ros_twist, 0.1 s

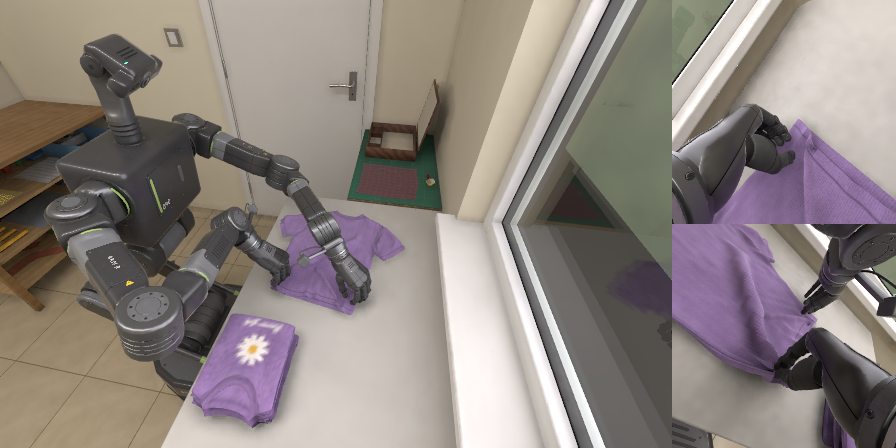R 407 -89 43, -5 -1 -100, 100 2 -5, 0, tips 15 41 125, 21 51 126, 7 53 126, -12 47 122, -27 49 109. L 625 -111 16, 0 0 -100, -86 51 0, 14, tips 15 -32 124, 21 -61 125, 4 -61 125, -12 -62 122, -28 -64 109. Base. Camera 666 -626 749, -12 74 -66, 99 16 1

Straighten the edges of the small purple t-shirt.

right_twist: {linear: {x: 0.000, y: 0.000, z: 0.000}, angular: {x: 0.00, y: 0.00, z: 0.00}}
right_gripper: {position: 0.000}
right_thumb: {thumb_x: 0.000, thumb_y: 0.000, thumb_z: 0.000}
right_index: {index_x: 0.000, index_y: 0.000, index_z: 0.000}
right_middle: {middle_x: 0.000, middle_y: 0.000, middle_z: 0.000}
right_ring: {ring_x: 0.000, ring_y: 0.000, ring_z: 0.000}
right_little: {little_x: 0.000, little_y: 0.000, little_z: 0.000}
left_twist: {linear: {x: 0.021, y: -0.004, z: -0.001}, angular: {x: 0.03, y: 0.07, z: 0.08}}
left_gripper: {position: 0.015}
left_thumb: {thumb_x: 0.000, thumb_y: 0.000, thumb_z: 0.000}
left_index: {index_x: 0.000, index_y: 0.000, index_z: 0.000}
left_middle: {middle_x: 0.000, middle_y: 0.000, middle_z: 0.000}
left_ring: {ring_x: 0.000, ring_y: 0.000, ring_z: 0.000}
left_little: {little_x: 0.000, little_y: 0.000, little_z: 0.000}
cmd_vel: {linear: {x: 0.000, y: 0.000}, angular: {z: 0.00}}
